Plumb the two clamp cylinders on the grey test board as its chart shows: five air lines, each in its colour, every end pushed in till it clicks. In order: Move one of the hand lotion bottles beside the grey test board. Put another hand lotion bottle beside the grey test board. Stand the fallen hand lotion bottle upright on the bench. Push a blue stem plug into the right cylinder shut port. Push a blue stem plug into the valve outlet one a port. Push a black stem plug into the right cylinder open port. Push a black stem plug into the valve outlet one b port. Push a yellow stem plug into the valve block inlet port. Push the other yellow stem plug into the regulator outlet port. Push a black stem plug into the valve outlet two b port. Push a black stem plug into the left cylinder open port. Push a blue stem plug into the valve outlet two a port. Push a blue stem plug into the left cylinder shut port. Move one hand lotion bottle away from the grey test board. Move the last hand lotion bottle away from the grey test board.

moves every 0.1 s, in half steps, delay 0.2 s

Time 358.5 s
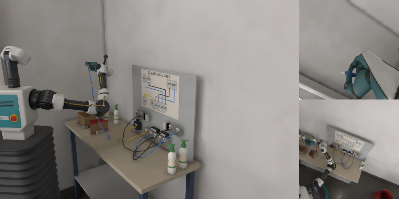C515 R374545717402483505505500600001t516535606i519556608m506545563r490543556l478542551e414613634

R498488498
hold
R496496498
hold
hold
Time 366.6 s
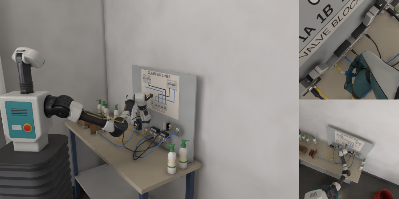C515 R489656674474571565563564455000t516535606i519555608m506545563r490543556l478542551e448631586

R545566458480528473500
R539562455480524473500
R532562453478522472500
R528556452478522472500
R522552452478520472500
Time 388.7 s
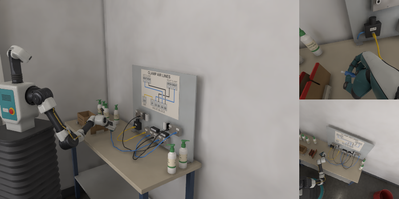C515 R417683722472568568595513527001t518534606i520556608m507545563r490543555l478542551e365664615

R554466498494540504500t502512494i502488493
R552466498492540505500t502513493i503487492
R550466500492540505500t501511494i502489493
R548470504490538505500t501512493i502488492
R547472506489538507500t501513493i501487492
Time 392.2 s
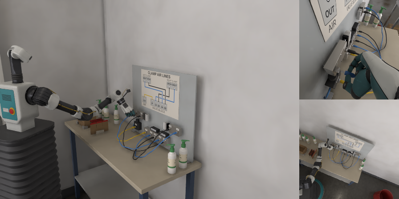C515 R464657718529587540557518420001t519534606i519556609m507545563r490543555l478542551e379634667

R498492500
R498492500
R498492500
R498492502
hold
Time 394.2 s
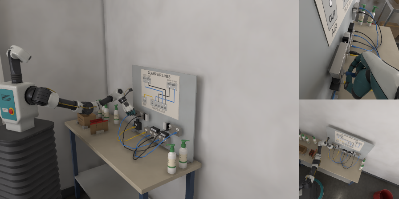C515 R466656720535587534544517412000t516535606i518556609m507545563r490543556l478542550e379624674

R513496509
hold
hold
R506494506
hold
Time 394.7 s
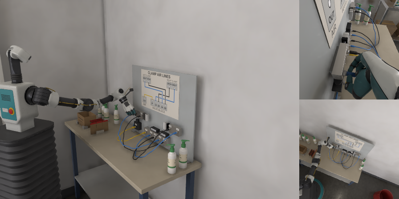C515 R467656721537587533540517410000t514535606i518556609m507545563r490543556l478542550e379621676

hold
R500494500
R494494496t505518490i504481487
R492496497t505517490i504483488
Rt504513493i503487492
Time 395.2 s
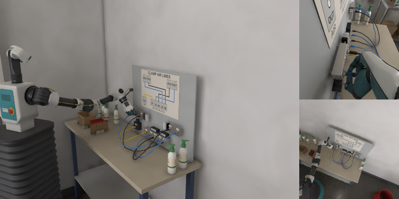C515 R467656720537587533540517410000t515535606i519556609m507545563r490543556l478542550e379623675

Rt501504498i501495498
Rt499499500i500501500
Rt499497500i499503500
Rt499495500i499505500
R496496498t501490500i499512499m500499505r500498504l500498504
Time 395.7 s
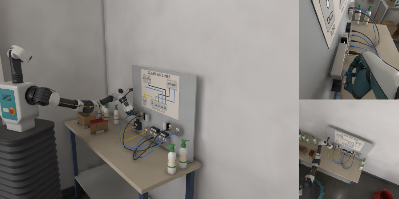C515 R467656720537587533540517410003t515533607i518558609m507545563r490543556l478542550e379623675

Rt502495500i499511498m500498507l500499503
Ri499505499m500498507r500498507l501498505
R496492494m499500506l501499503
R489476489t501501500i500498500r500500504
R479456482m500501503r500500502l500500502
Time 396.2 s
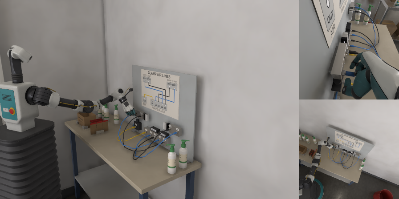C515 R467656720537587533540517410014t516526607i517568608m507543571r490540563l479539556e379624674

R470436476r500500502
R468430472r500500502l500500502
R478450480
R489478491l501500502
hold
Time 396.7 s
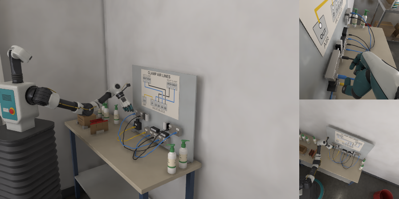C515 R461643715537586534540517410013t517527607i517567608m507544574r490540566l478539558e378628671

hold
hold
hold
hold
R496492496
hold
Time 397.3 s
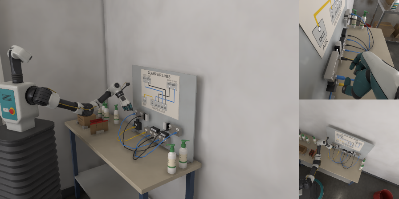C515 R461643715537587533540517410013t517527607i517567608m507544574r490540566l479539560e378628672

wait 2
R498496498
Rt501497504i499504506m499500504r500499501
Rt501487514i499516515m499503521r500498512l500499504
Rt500474517i502529516m498525542r498508537l501500525
Rt498468511i503531508m498548543r495539553l497523545
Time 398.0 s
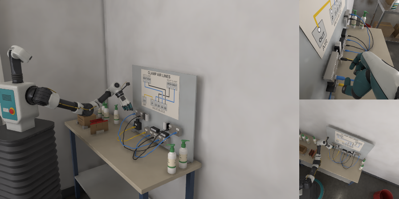C515 R461642715537587533540517410017t518525609i516570612m506543577r490540567l479539560e379628671

Rt499476503i505519501m499556526r495564539l491558538
Rt498488499i503508499m500532509r499556515l493558516
Rt499495499m500518500r502525501l497539496
Rt499498499r502510498l500515494
R496494498t499505501i500495501m500496499r501497499l500496502
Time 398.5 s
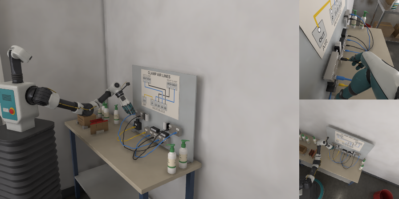C515 R461642715537587533540517410096t516489624i521605625m504600626r486601623l472594607e379628671

R490480495500498500500t499509501i500488501m500489500r500491499l500494503
R485462493500496500500t500508501m500488500r500490499l500493503
R486454499504488500500t500506500m500495500r500496500
R493458511506478500500t500505500m500497500r500497500
R499466516508470497500t500504501
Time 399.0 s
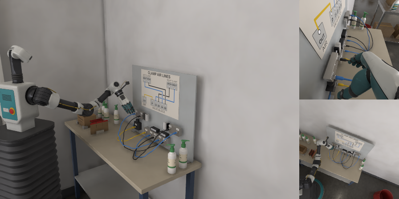C515 R460638714536587534542517411080t515497624i521592626m504593625r487594621l472594607e379628671

R503470518508468495500t500513501i500495500m500495500
R503472510510470495500t500505500i500499500m500499500
R500470504510472493500t500510500i500496501m500498500
R498472504510474495500t500494499i500503500m500502500l501498501
R495478508508480497500
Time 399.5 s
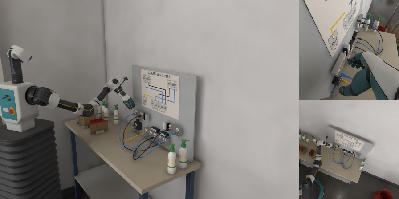C515 R460630718528583548563522426067t515508625i521590626m504590626r487592622l472594607e381630667

R494484506506488498500l501500500
Rl500501500
hold
Rt500499500
hold
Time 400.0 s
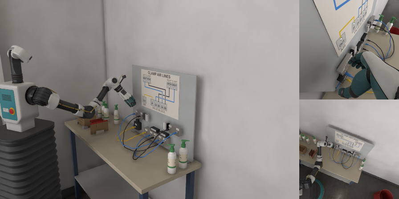C515 R460627720524580555572523435074t515503624i521592626m504591626r487592622l473594608e382631665

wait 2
B499497498
B497493494
B495488489
B493483484
B491478480
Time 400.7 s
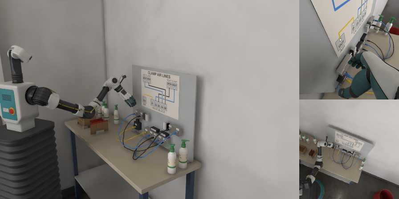C515 R462627717525580555571523434075t515502624i521592626m504591626r487592622l473592608e385631661

B489474477
B487470473
B485466469
B484463466
B483461464
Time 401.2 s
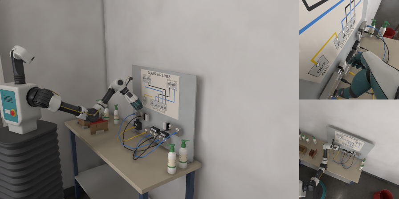C515 R478627691529580553566523428075t515502624i521592626m504591626r487592622l473592608e398631641

B482458462
B481457461
B480456460
B480456460
B480455459
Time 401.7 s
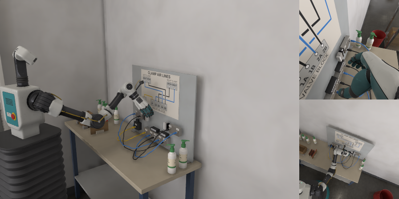C515 R499627647536580548555523420075t515502624i521592626m504591626r487592622l473592608e413631607

B481457460
B482459462
B483460464
B484462466
B484465468
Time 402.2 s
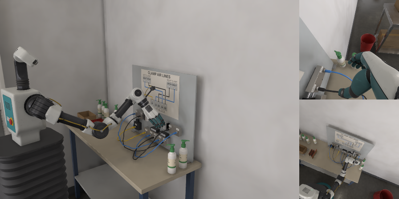C515 R516627592543580542542524412075t515502624i521592626m504591626r487592622l473592608e424631571

B486469472
B488473475
B491477479
B493482484
B494487488
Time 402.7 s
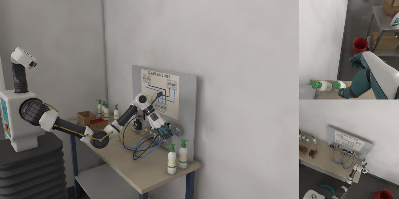C515 R522627558547580538534524409075t515502624i521592626m504591625r487592622l473592608e428631545

B496492492
hold
hold
hold
hold
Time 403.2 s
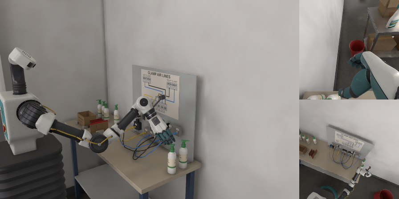C515 R523627547548580537531524408075t515502624i521592626m504591625r487592622l473592608e429631538

hold
hold
hold
hold
hold
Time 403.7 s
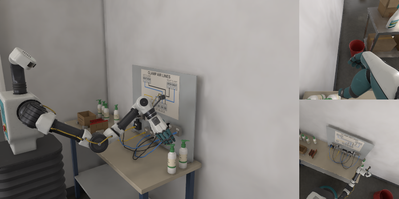C515 R523627548548580536531523408075t515502624i521592626m504591625r487592622l473592608e429631538

R502514504500492496500
R507534508500482494500
R509556511499474490500
R509562513501468488500
R507568515501466486500
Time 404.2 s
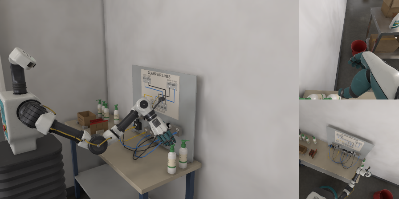C515 R524632549547579540539522411075t515502624i521592626m504591625r487592622l473592608e427636534

R503566518503464484500
R500566520503464484500
R497562518505466484500
R499562518507466483500
R503558514509466481500
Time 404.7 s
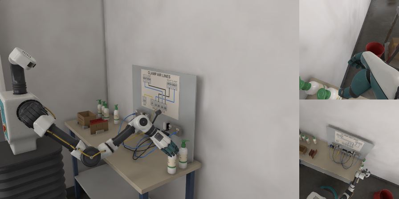C515 R526650554542572555566517427075t515502624i521592626m504591625r487592622l473592608e418648522

R513554509511466481500
R518548503511468481500
R514536501509466485500
R506528502505464488500
R500516504501464490500
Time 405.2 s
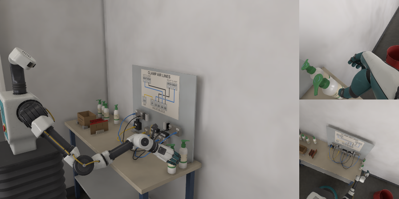C515 R529664557534562571586510451075t515502624i521592626m504591625r487592622l473592608e415650512

R497510510501464490500
R495512518501468490500
R498522524501476490500
R498526528501484492500
R498524526
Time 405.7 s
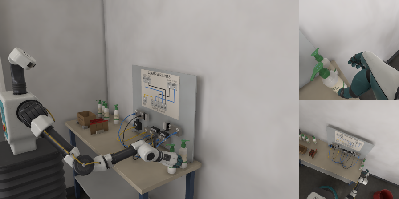C515 R529669560516558580598502479075t515502624i521592626m504591625r487592622l473592608e417647510

R497514516
hold
hold
hold
R500506520
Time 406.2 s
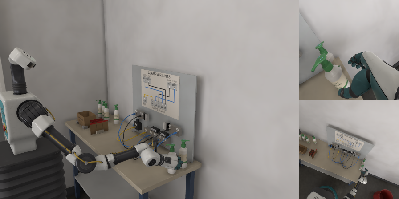C515 R529674564514557581599500484075t515502624i521592626m504591625r487592622l473592608e418647513

R503514540
R504518552
R506514550498500500500
R503510540
R500504526
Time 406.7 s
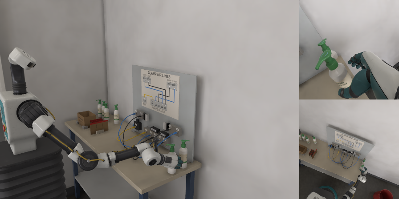C515 R530678573513557581599500484075t515502624i521592626m504591625r487592622l473592608e420646522

R497500512
hold
hold
Rt500505500i500497500m500495500r500495500l500495501
hold
Rt500505500i500497500m500495500r500495500l500495500
